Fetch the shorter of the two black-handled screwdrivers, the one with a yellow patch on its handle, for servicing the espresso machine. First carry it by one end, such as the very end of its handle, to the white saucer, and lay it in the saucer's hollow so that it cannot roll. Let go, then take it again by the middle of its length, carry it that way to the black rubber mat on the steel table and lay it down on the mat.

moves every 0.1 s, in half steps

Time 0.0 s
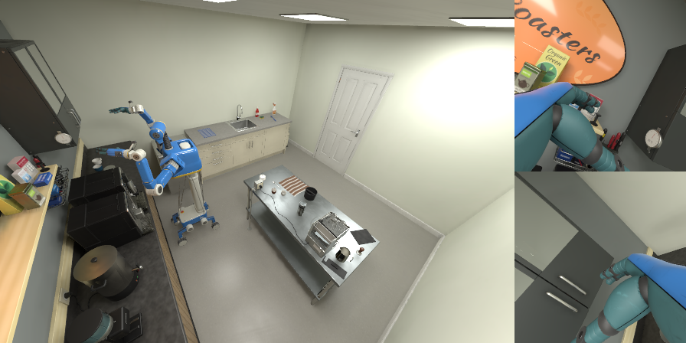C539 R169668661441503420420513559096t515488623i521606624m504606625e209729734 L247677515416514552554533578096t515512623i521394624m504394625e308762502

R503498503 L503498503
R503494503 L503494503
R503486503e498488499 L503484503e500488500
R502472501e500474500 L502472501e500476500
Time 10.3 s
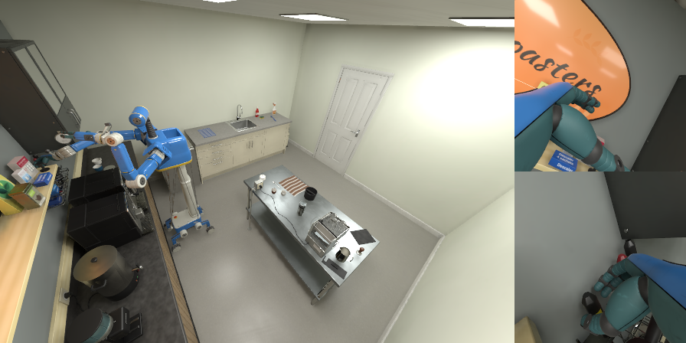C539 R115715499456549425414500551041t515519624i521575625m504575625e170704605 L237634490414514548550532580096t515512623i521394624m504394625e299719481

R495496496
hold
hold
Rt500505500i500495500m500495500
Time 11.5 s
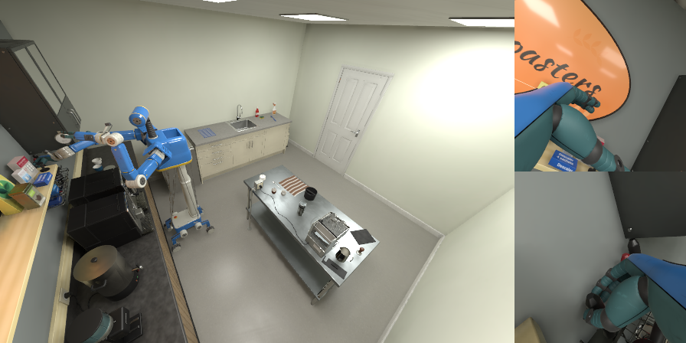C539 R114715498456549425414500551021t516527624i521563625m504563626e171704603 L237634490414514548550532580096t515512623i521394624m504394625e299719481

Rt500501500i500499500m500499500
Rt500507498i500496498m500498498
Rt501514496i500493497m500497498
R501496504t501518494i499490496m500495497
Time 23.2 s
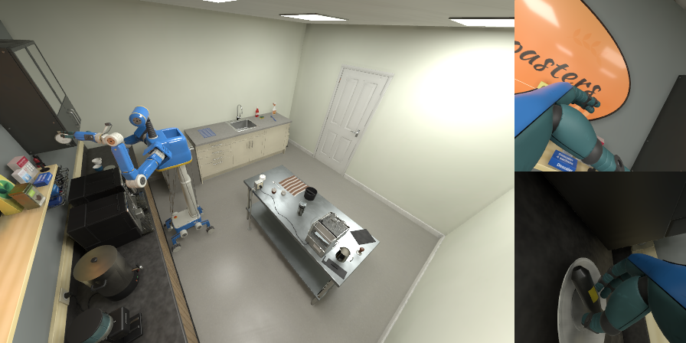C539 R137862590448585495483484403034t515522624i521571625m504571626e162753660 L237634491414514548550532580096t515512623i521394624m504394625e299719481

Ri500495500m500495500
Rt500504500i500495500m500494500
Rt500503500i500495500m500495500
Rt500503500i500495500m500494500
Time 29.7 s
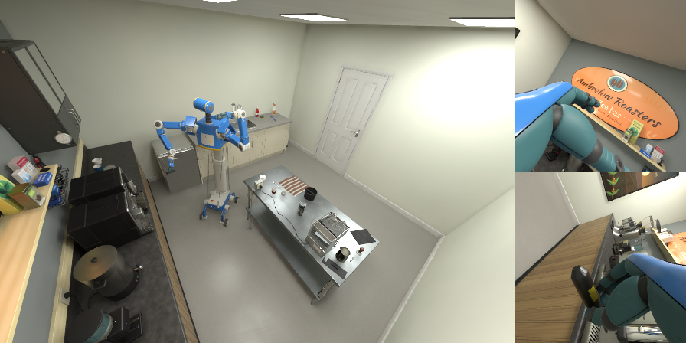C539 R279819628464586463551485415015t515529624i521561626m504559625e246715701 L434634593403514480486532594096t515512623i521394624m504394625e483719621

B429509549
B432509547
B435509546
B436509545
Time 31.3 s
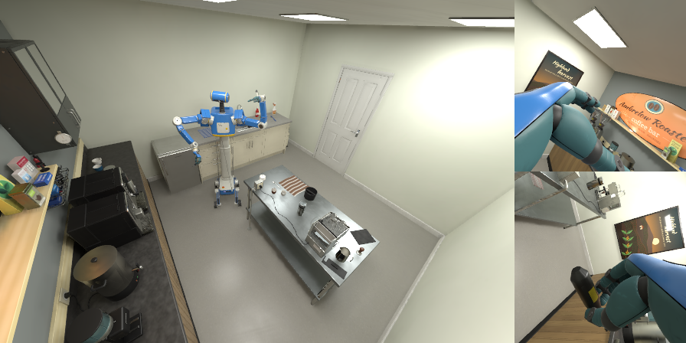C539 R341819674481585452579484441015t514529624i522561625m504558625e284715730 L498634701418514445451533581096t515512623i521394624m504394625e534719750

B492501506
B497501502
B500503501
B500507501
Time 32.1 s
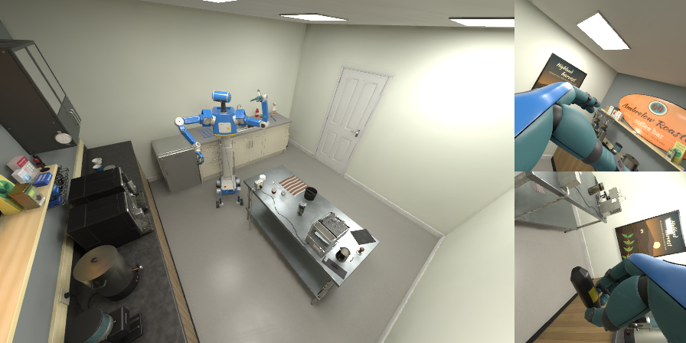C539 R351820675482586452580484443015t514529624i522560625m504558625e292715730 L506634705419514443449533580096t515512623i521394624m504394625e542719757

B499531508
B499534509
B499539510
B499543511
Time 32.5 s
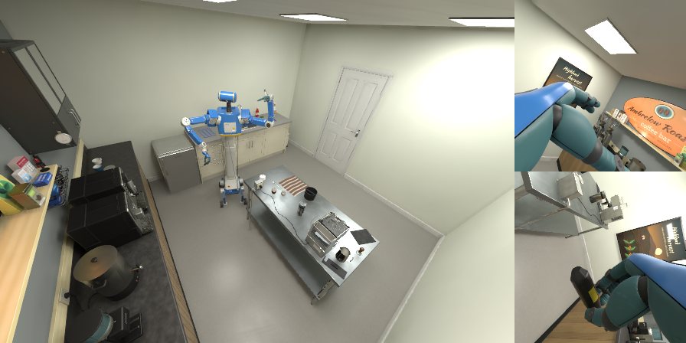C539 R371820676484586451582484445015t514529624i522560625m504558625e309715730 L525634711421514441447532578096t515512623i521394624m504394625e558719763

B499546512
B499551514
B499554514
Rt503514496 B499557515
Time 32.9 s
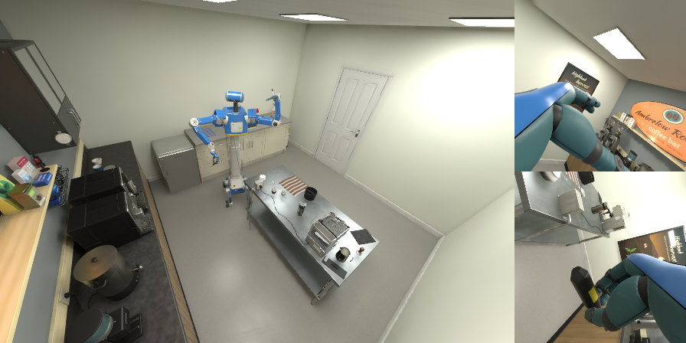C539 R397820679486586450584484448015t514529624i522560625m504558625e333715730 L550634720423514438444533576096t515512623i521394624m504394625e580719773

B499560516
B498563516
B498566517
B498568518
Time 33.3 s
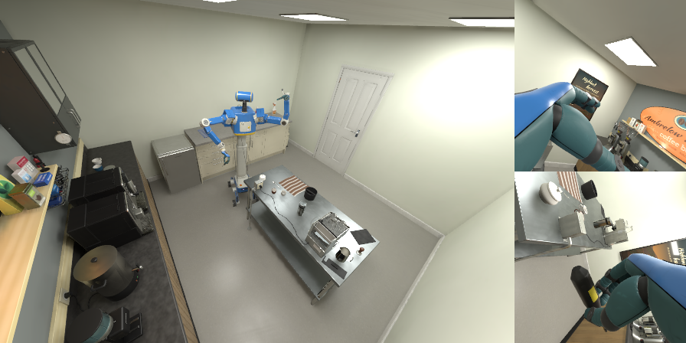C539 R431820684488586450587484453015t515529624i522561625m504558625e363715732 L582634733426514434440532573096t515512623i521394624m504394625e608719787

B498571519
B498572519
B498574519
B498574519
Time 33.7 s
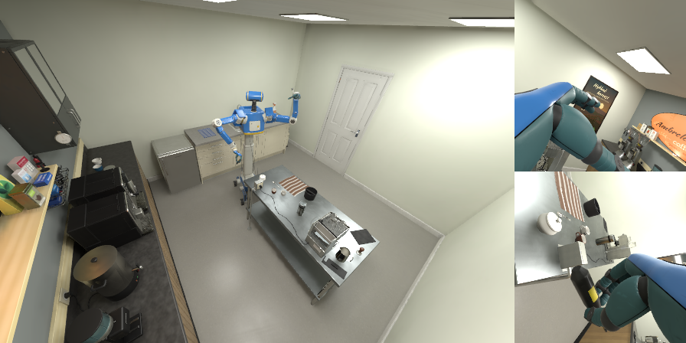C539 R468820692491586449589484458015t515529624i522561625m504558625e398715736 L616634749430514430436532570096t515512623i521394624m504394625e639719805

B498575519
B498576520
B498577520
B498576520
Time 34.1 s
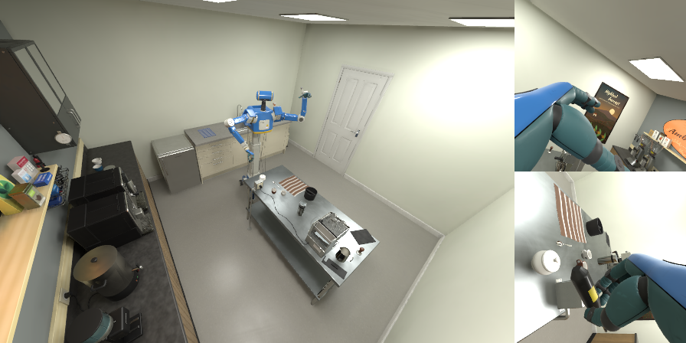C539 R507820702494586449592484463015t515529624i522561625m504558625e434715742 L651634768435514426432532566096t515512623i521394624m504394625e671719825

B498575520
B498575520
B498573519
B498573519
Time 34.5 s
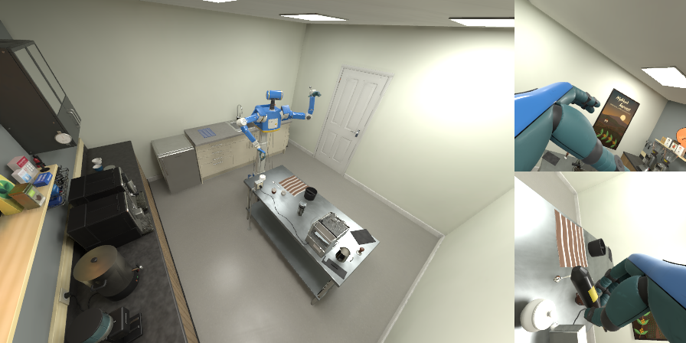C539 R545819715497586448594485469015t515529624i522561625m504558625e469715750 L685634790439514422428532562096t515512623i521394624m504394625e700719847

B498571519
B498568518
B498566517
B498565517
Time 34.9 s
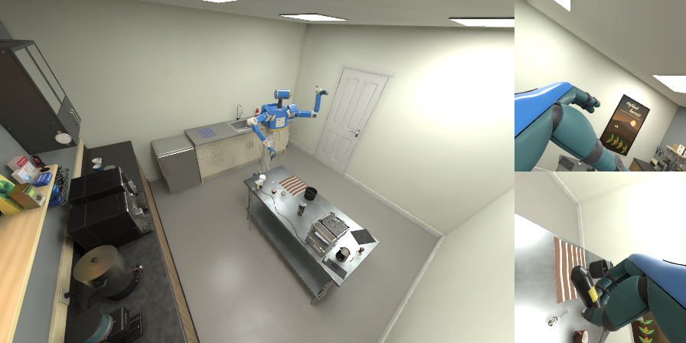C539 R578819729499586448595485474015t515529624i522561625m504558625e501715760 L715634811443514419425532558096t515512623i521394624m504394625e727719869

B499562516
B499559515
B499556514
B498553514
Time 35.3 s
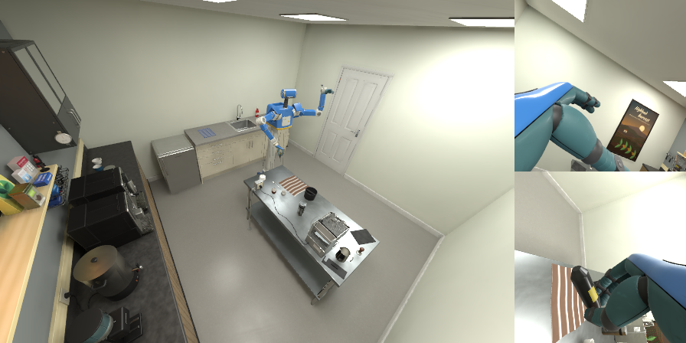C539 R607819742502586448596485478015t515529624i522561625m504558625e528715769 L739635830447514416422532554096t515512623i521394624m504394625e749719889

B499549513
B499545512
B499542511
B499537510
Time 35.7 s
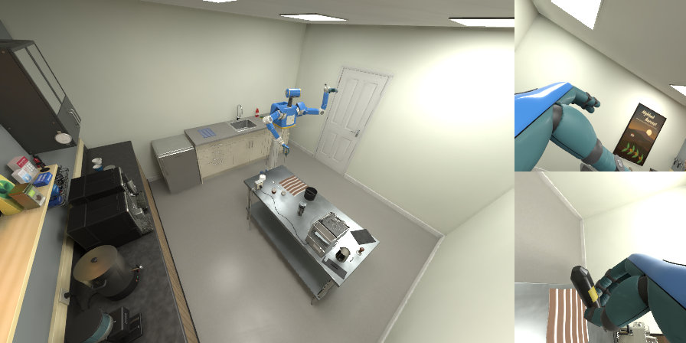C539 R627819752504586448597485481015t515529624i522561625m504558625e549715778 L757635845450514414421532552096t515512623i521394624m504394625e765719905

B500533509
B500528507
B500524506
B499519505
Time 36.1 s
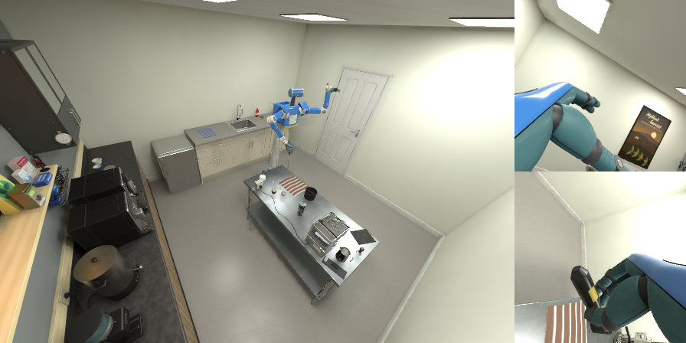C539 R640819759505586448597485484015t515529624i522561625m504558625e562715783 L768635855452514413420532550096t515512623i521394624m504394625e775719915

B500515504
B500510503
B500506502
hold
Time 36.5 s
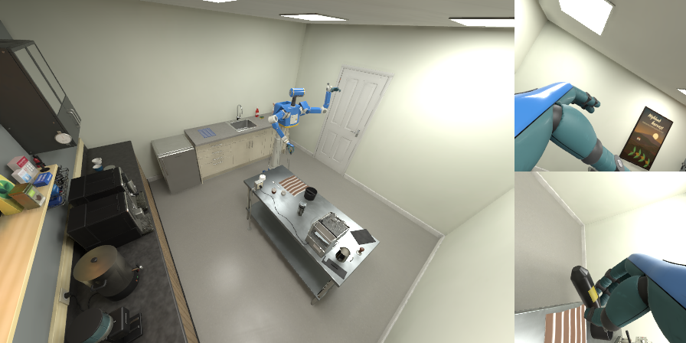C539 R644819762505586448598485484015t515529624i522561625m504558625e567715785 L771634858453514413419532549096t515512623i521394624m504394625e779719920

hold
hold
hold
hold
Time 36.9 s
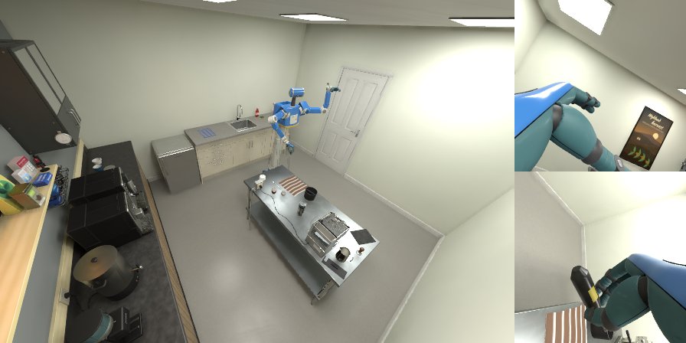C539 R643820761505586449598484484015t515529624i522561625m504558625e567715785 L769634857453514413419532549096t515512623i521394624m504394625e779719920

hold
hold
B501500500
B503500500
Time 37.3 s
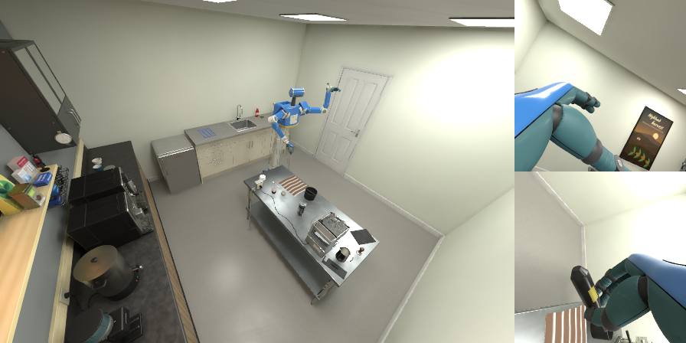C539 R644819761505586448598484484015t515529624i522561625m504558625e567715785 L770634858453514413419532549096t515512623i521394624m504394625e779719920

B507500500
B512500500
B516500500
B519500500
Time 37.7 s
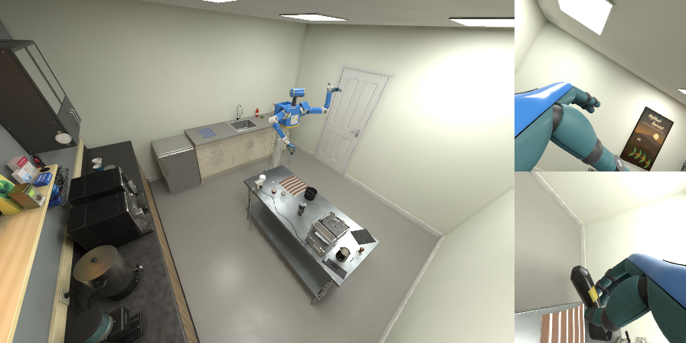C539 R647819757505585448597484484015t515529624i522561625m504558625e570715781 L773634854453514413419533549096t515512623i521394624m504394625e782719916

B523500500
B527500499
B531500499
B534500500
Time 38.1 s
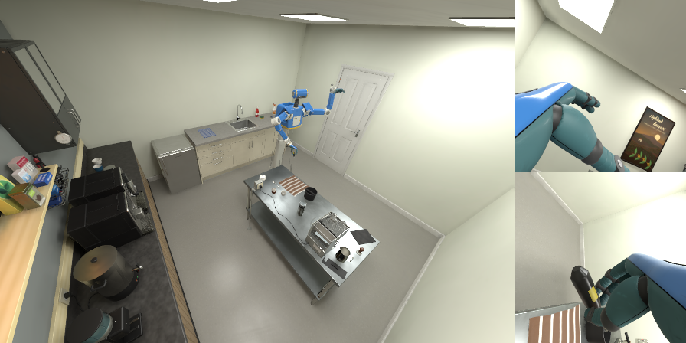C539 R654819747505586448597484484015t515529624i522561625m504558625e577715772 L780634843452514413419532549096t515512623i521394624m504394625e789719907

B538500500
B541500499
B544500499
B548500500
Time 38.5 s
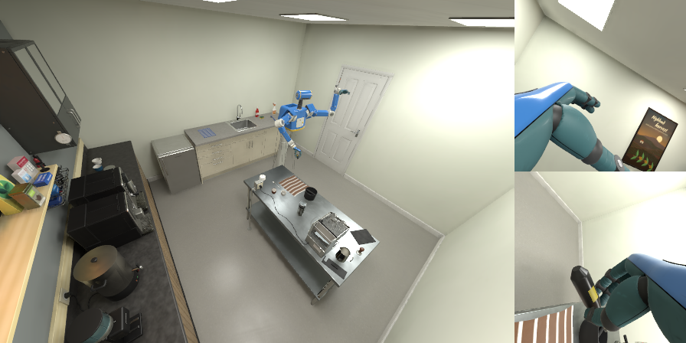C539 R664819732505586448597484484015t515529624i522561625m504558625e587715759 L791634829452514413419532549096t515512623i521394624m504394625e799719892

B551500500
B554499499
B556499499
B558500500
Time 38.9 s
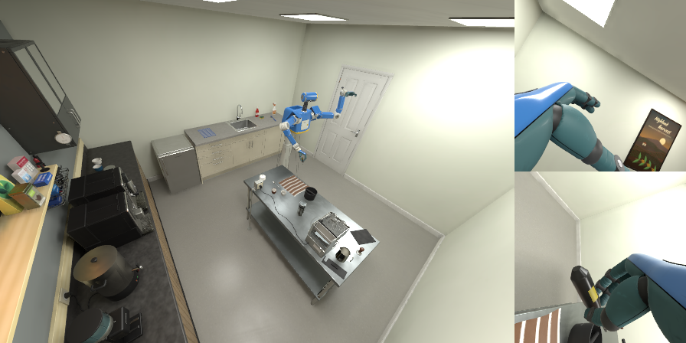C539 R678819713505586448597484484015t515529624i522561625m504558625e600715740 L805634809452514413419532550096t515512623i521394624m504394625e812719874

B561501499
B564500499
B566500499
B568500500
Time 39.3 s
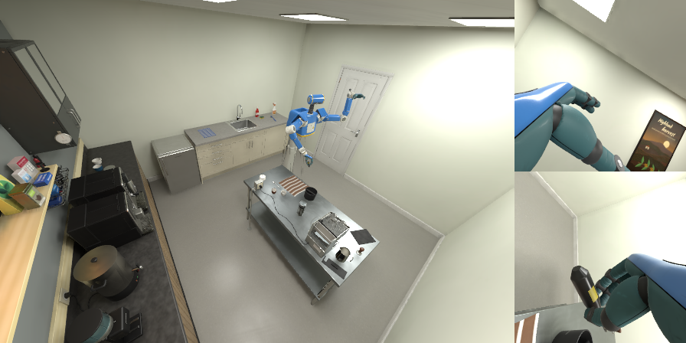C539 R694819691505586448597484484015t515529624i522561625m504558625e616715718 L821634787452514413420532550096t515512623i521394624m504394625e828719851

B570500499
B572499499
B572500499
B573500499
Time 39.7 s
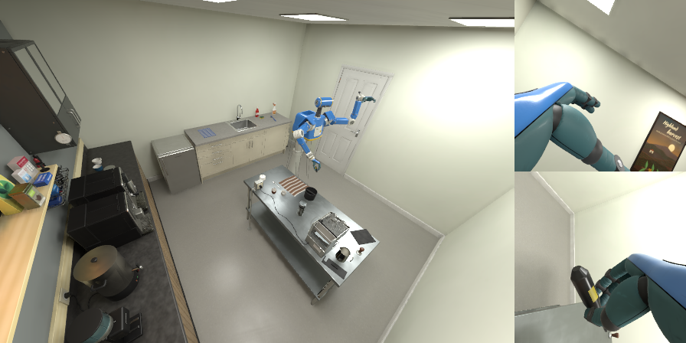C539 R712820665505586449597484483015t515529624i522561625m504558625e633715693 L839634760452514414420532550096t515512623i521394624m504394625e846719826

B575500499
Rt501514496m501497499 B576500499
B576500499
B576500500
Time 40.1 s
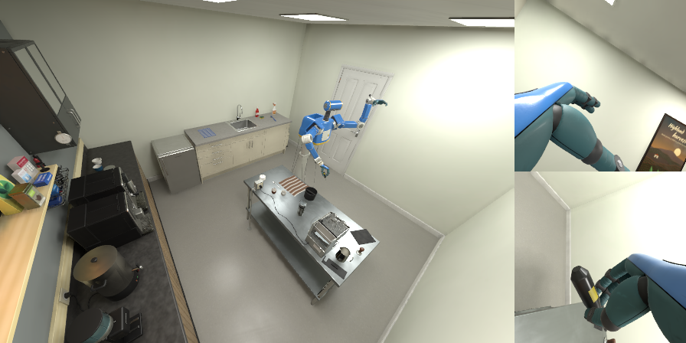C539 R730819639505586448597484483015t515529624i522561625m505558625e652715667 L858634734452514414420532550096t515512623i521394624m504394625e865719799

B578500500
B577500499
B577500499
B576500499
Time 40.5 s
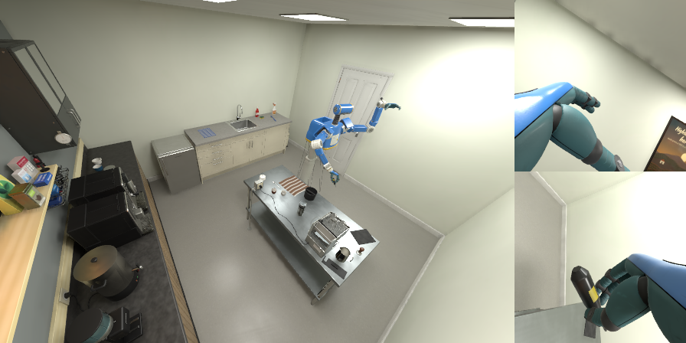C539 R749820612505586449597484483015t515529624i522561625m505558625e671715640 L877634706451514414420532550096t515512623i521394624m504394625e885719772

B576500499
B575499499
B573499499
B572500499
